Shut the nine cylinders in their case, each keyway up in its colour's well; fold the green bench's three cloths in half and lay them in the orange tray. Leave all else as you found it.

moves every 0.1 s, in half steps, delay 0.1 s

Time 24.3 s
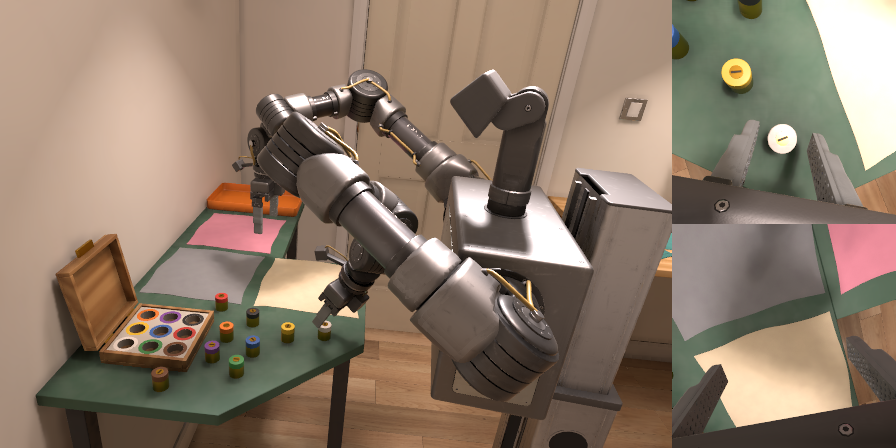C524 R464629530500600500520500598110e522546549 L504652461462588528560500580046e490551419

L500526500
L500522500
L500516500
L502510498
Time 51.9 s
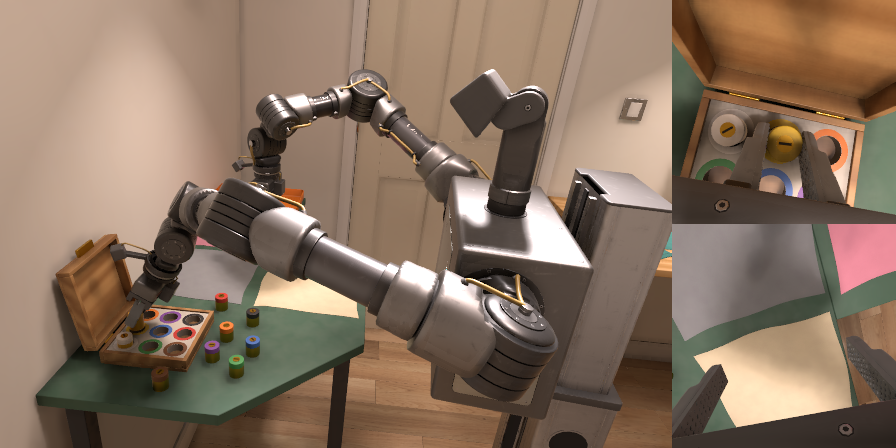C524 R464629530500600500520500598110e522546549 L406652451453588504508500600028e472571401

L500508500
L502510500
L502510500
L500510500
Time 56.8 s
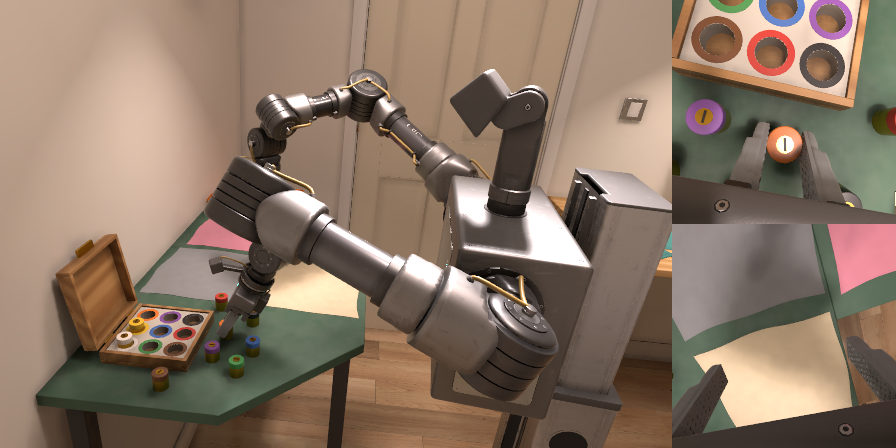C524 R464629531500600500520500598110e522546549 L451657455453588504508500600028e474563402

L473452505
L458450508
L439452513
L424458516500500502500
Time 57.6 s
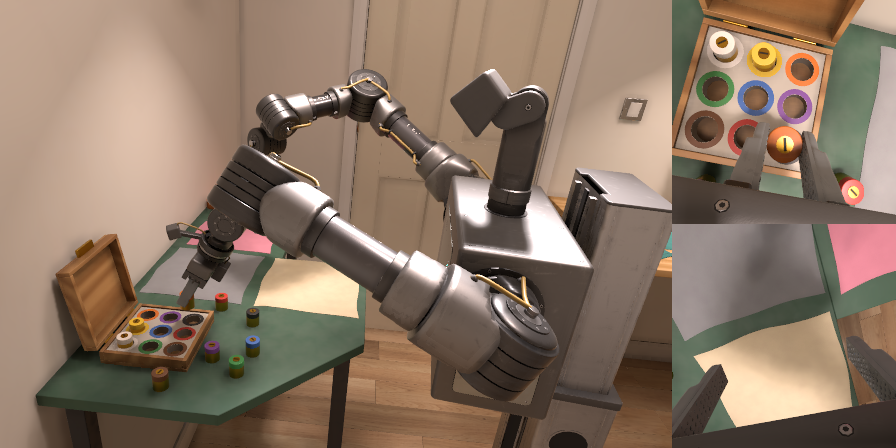C524 R464629530500600500520500598110e522546549 L428643460454588504508500600029e476559402

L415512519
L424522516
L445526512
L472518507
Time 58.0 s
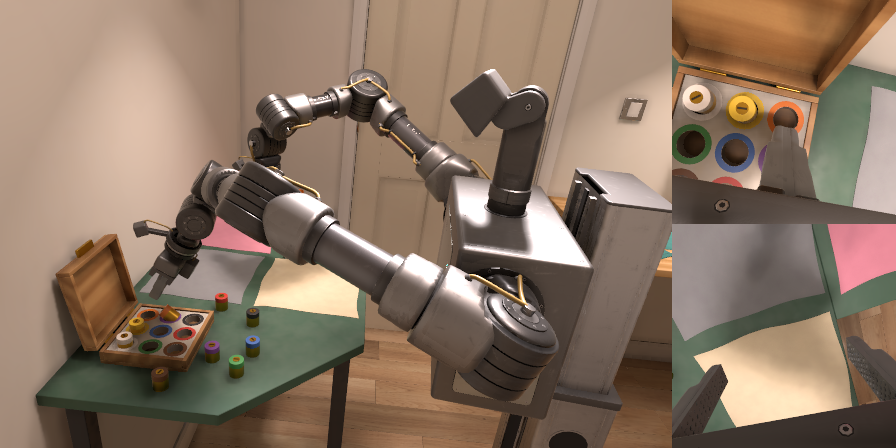C524 R464629530500600500520500598110e522546549 L412645463453588504508500600000e477567409

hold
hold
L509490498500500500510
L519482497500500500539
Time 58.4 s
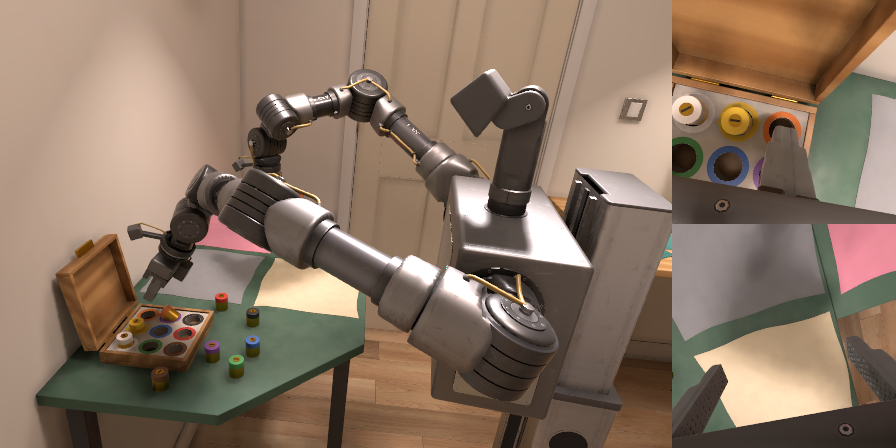C524 R464629530500600500520500598110e522546549 L410646463453588504508500600000e477571412

L531478498
L541482498500500500540
L541490498500500500540
L535496497
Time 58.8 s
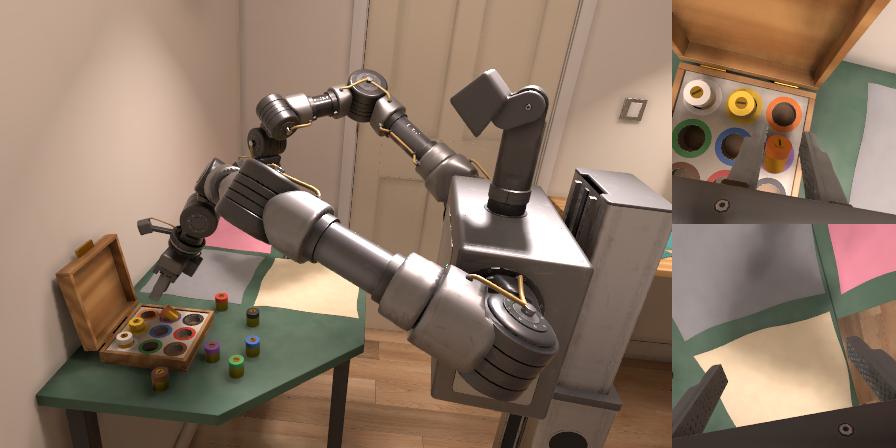C524 R464629530500600500520500598110e522546549 L416643463453588504508500600038e477566409

L520502500
L508502500
hold
hold
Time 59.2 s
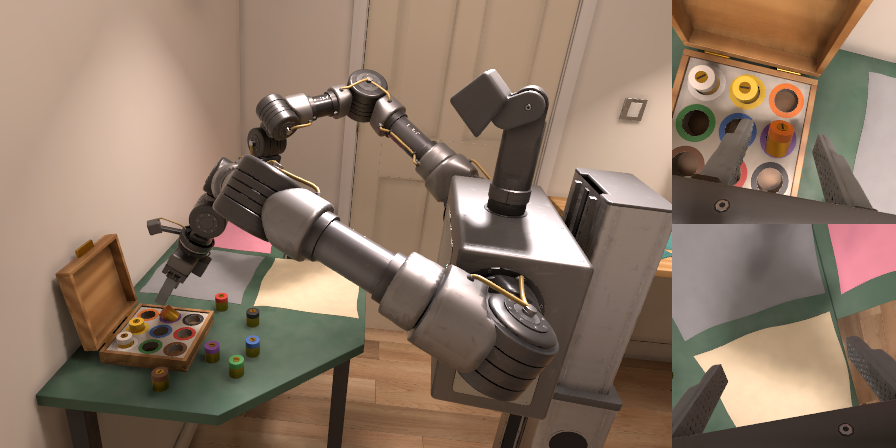C524 R464629530500600500520500598110e522546549 L420643463453588504508500600056e476564407

hold
L498506500499500494497
L498512500500500488500
L498518500499500482496
L500522500498498479490
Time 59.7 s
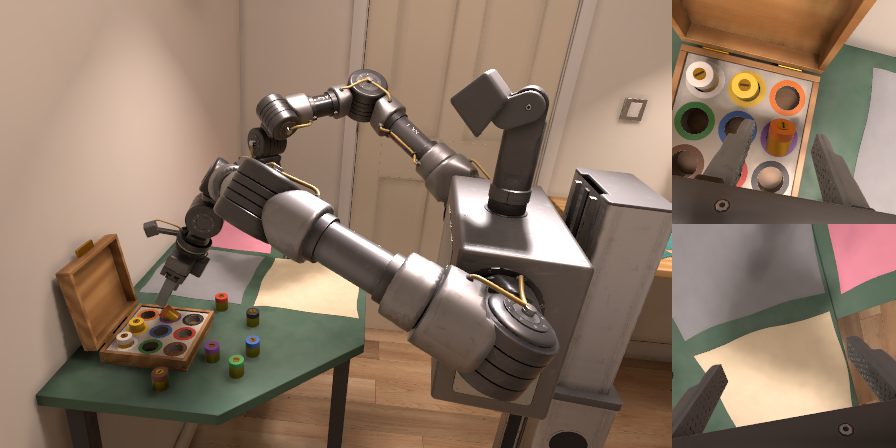C524 R464629530500600500520500598110e522546549 L420644463458590504508500600049e476565408

L500524500497498475500
L502528500497498473500
L502526500499500473500
L504526501499500475500
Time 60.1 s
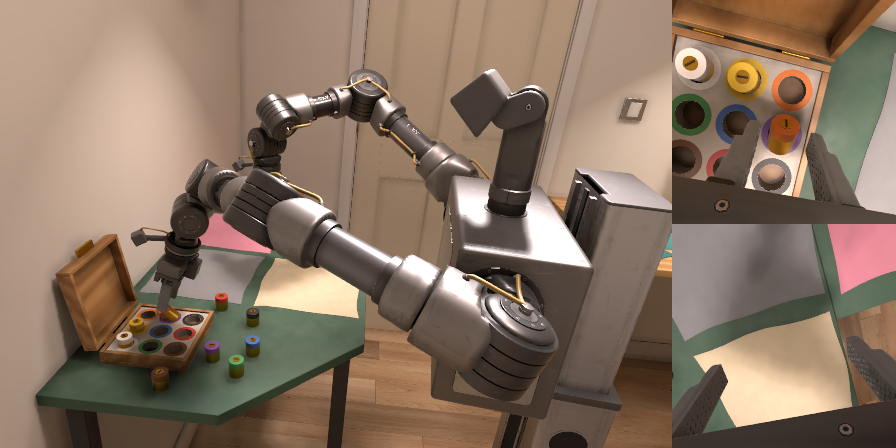C524 R464629531500600500520500598110e522546549 L420649463473596502507500600043e478571414

L502522500499500484500
L500522502500500492497
L498520500
L498518498
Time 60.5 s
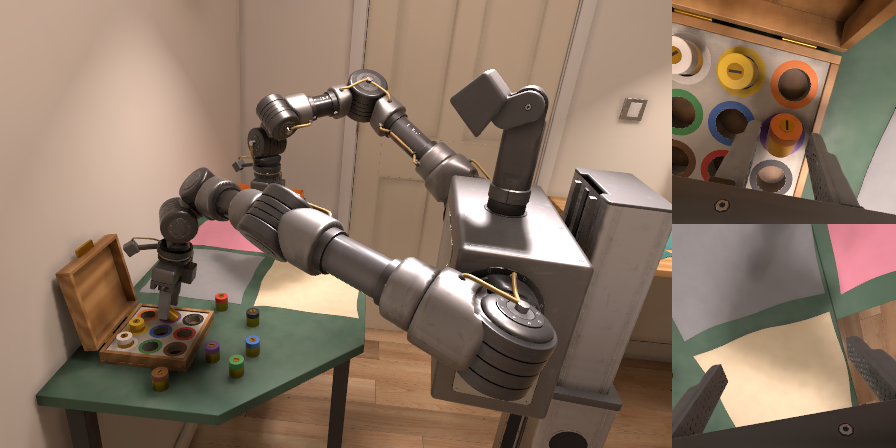C524 R464629531500600500520500598110e522546549 L420654463483599501507500600040e482580423

hold
L500504500
hold
L502500500500500500460
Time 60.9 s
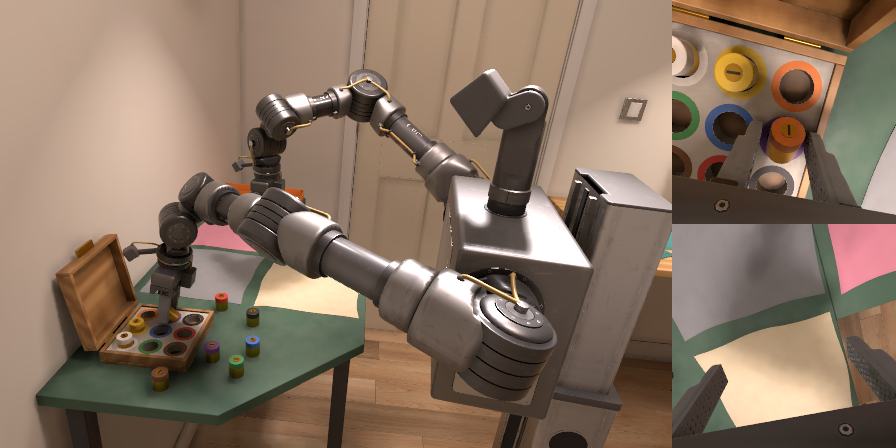C524 R464629530500600500520500598110e522546549 L420656463483599501507500600040e482582423

hold
hold
hold
hold
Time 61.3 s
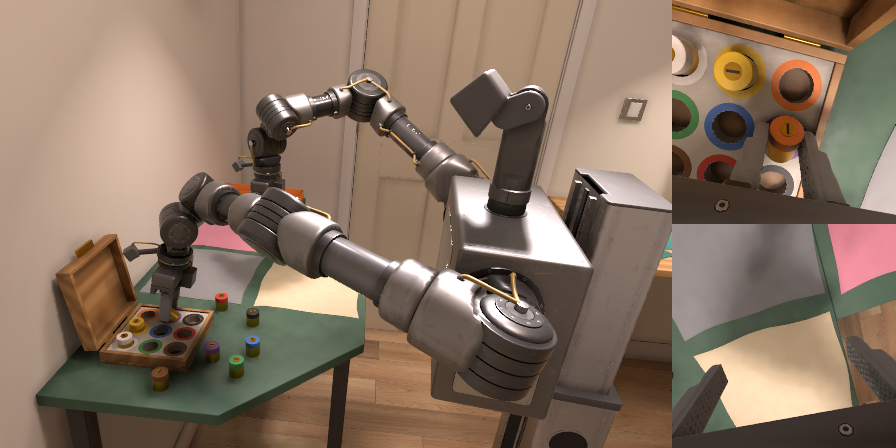C524 R464629530500600500520500598110e522546549 L420656463483599501507500600028e482582423

hold
L500494500
L498488500
L496482499501500504500
L496482499500500510500
L496482499501500516500
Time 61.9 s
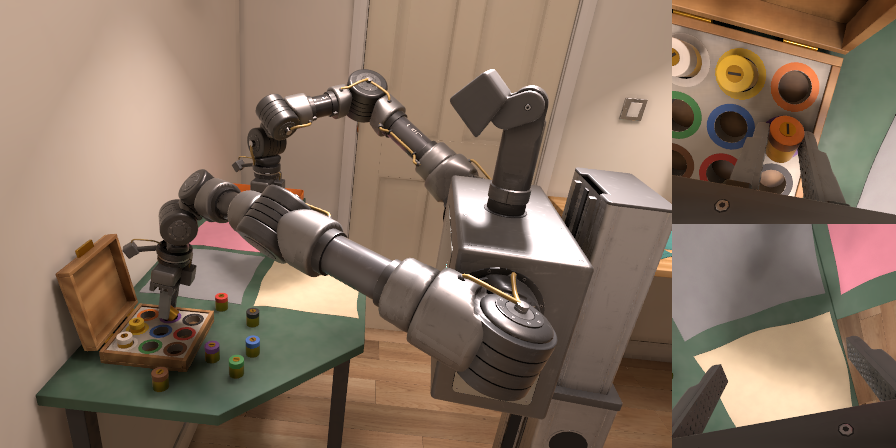C524 R464629531500600500520500598110e522546549 L419654463482598501507500600028e482581423

L494484499502500523500
L492484500503500527500
L492486500503500527500
L490488500503500529500
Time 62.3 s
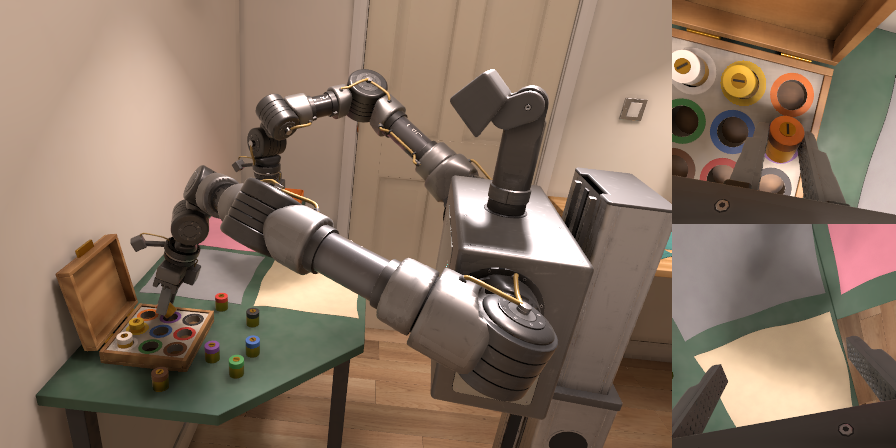C524 R464629530500600500520500598110e522546549 L418651463467594502507500600028e477574414

L490490500503500529500
L489492502503502529500
L489494502503502527500
L488496500503500527500
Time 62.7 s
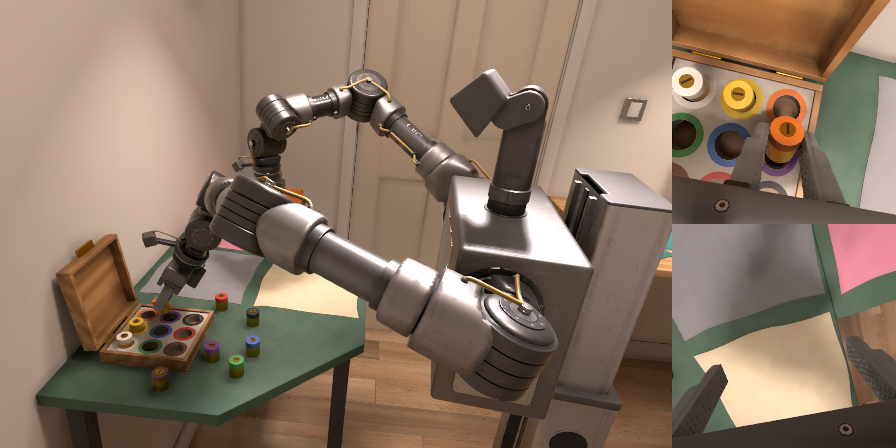C524 R464629530500600500520500598110e522546549 L416650463449586504508500600028e475571408

L488496500503500529500
L486498499501500529500
L487500502501500529500
L487502502503500529500
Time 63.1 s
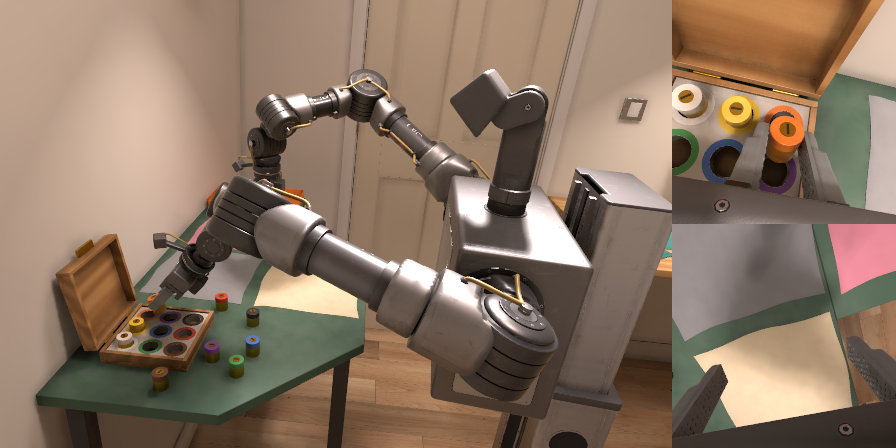C524 R464629530500600500520500598110e522546549 L413649463434575505508500600028e474571406

L487502502503500529500
L488502500503500529500e497522504
L488504500501500527500e494534501
L490504500501500525500
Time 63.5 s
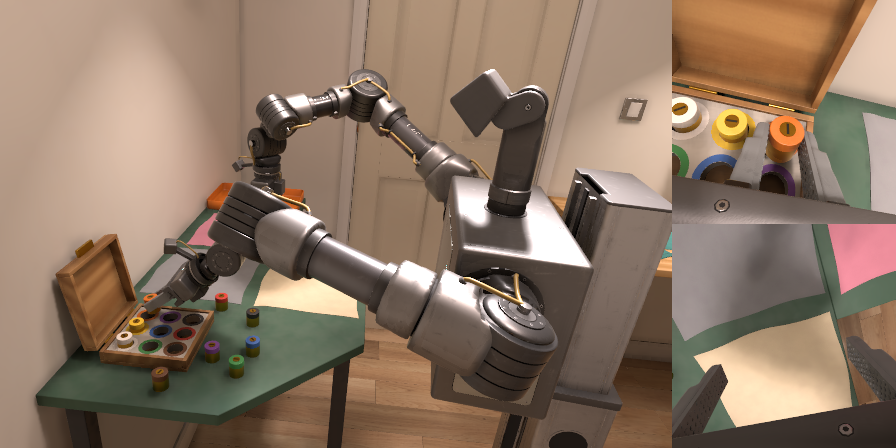C524 R464629530500600500520500598110e522546549 L411650464421561507508500600028e474574408

L490504500502500523500e496530501
L491504502501502516500e494528499
L492508500500500508500e494526497
Le497514495
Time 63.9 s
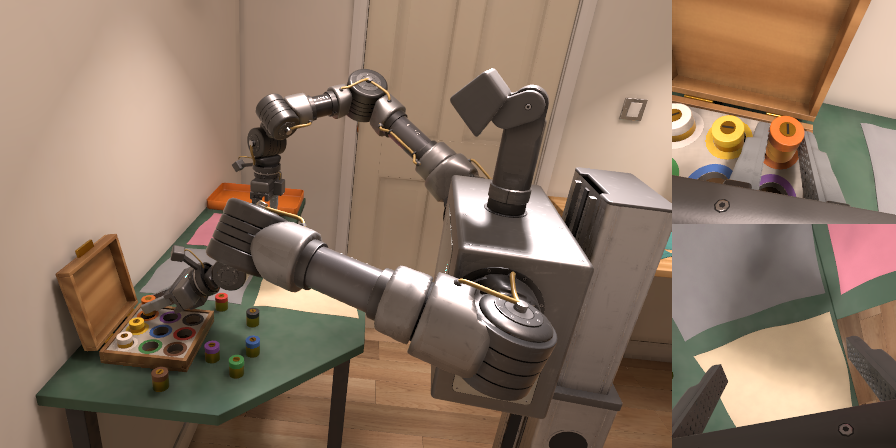C524 R464629530500600500520500598110e522546549 L408651464414550507508500600028e472581407

hold
L500498500
hold
hold
L500500502
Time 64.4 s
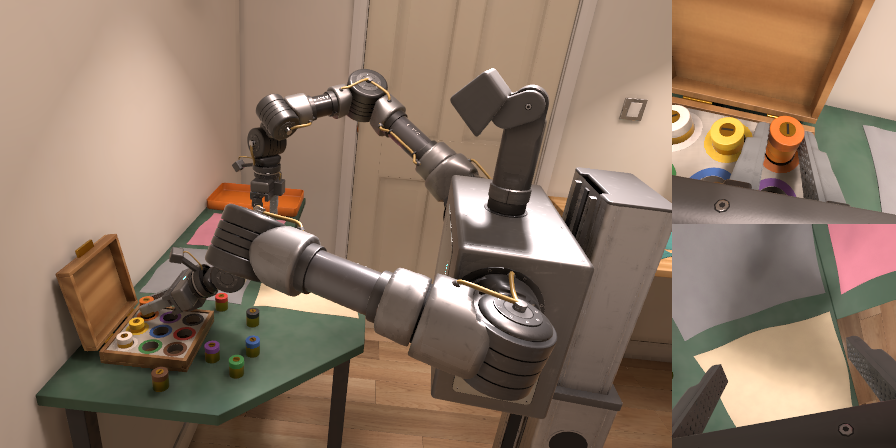C524 R464629530500600500520500598110e521546549 L408651464414550507508500600028e472582407

L500502502
L500504502
L500506500500500502500
L500506500
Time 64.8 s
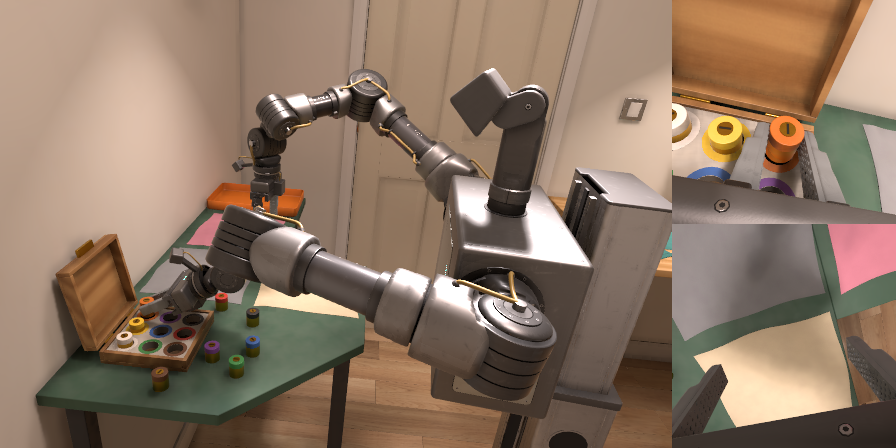C524 R464629530500600500520500598110e522546549 L408652464413550507508500600028e472583408

L500508498
L500506498
L500506498
L500506500
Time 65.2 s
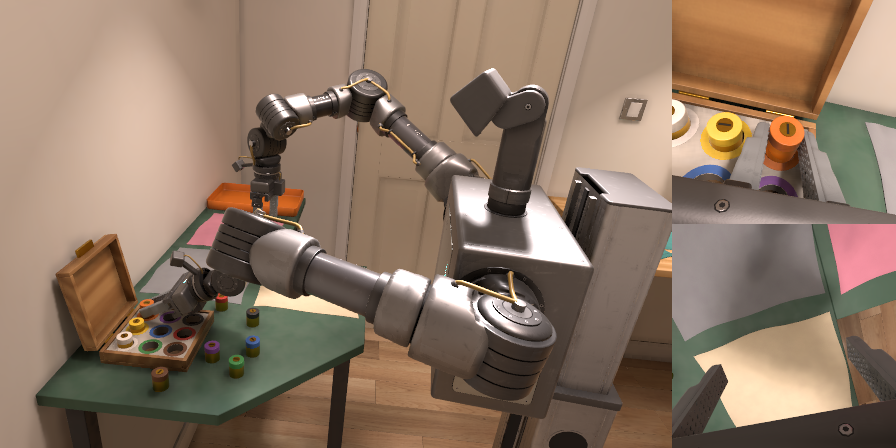C524 R464629530500600500520500598110e522546549 L408654464413549507508500600028e472584408

L502506500
hold
hold
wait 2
L500498500500500500510
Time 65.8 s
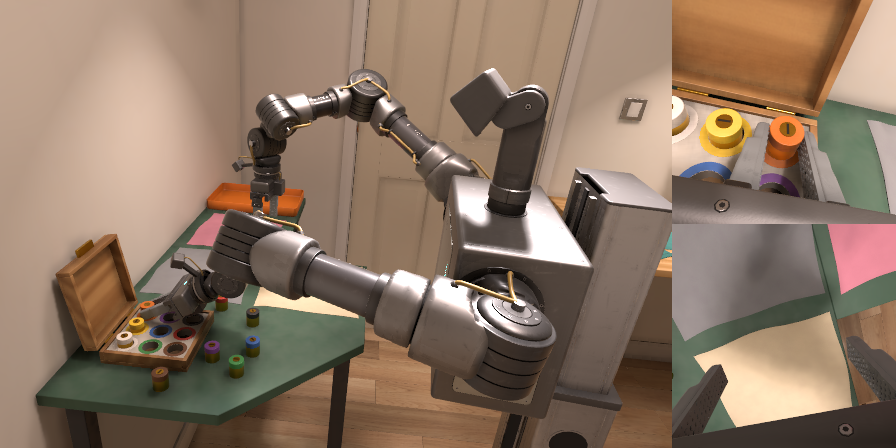C524 R464629530500600500520500598110e522546549 L408655464413549507508500600028e472585408

L500498500500500500506
hold
hold
hold
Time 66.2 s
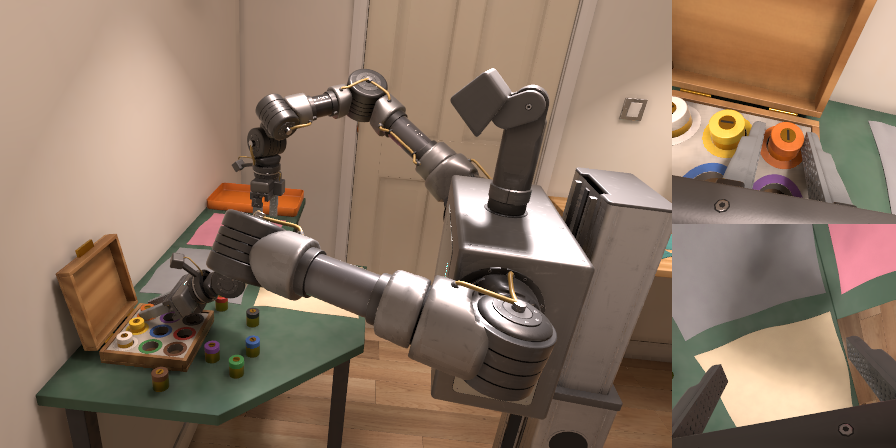C524 R464629530500600500520500598110e521546549 L408655464413549507508500600034e472584408

hold
hold
hold
hold
